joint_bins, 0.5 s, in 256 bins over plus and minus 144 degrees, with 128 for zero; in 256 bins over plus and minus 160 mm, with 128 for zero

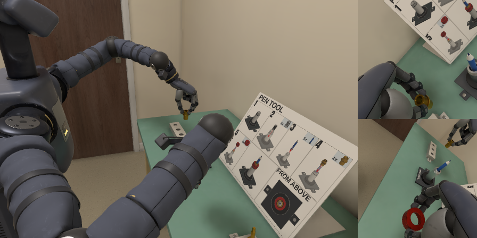R joints 72 71 -60 107 114 -77 -45, 454 -272 142, 0 0 -100, 18 98 1, 33, tips 15 21 124, 24 70 125, 6 70 125, -10 41 58, -22 41 53. L joints 111 39 -103 107 76 -62 56, 562 97 171, 0 0 -100, -95 31 0, 13, tips 14 -31 125, 24 -58 126, 6 -59 125, -9 -41 57, -21 -41 52. Torso joints 629. Base. Camera 252 -759 564, 28 86 -43, 95 -31 1

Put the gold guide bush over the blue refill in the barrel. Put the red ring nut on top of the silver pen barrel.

136 109 128 101 128 110 110 50 128 128 128 128 128 128 128 128 128 127 129 126 128 129 127 129 114 131 121 130 124 134 0 128 128 128 128 129 128 128 128 128 128 126 127 128 128 127 129 128 128 128
